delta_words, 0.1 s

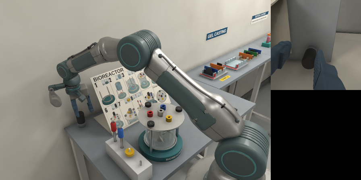R -301 587 823, -4 100 9, -90 0 -43, 52. Base. Camera 698, -2 49 87, 100 4 0

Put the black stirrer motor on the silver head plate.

R left 15 away 13 tipaway 3 ccw 14 tipleft 2 B500500500
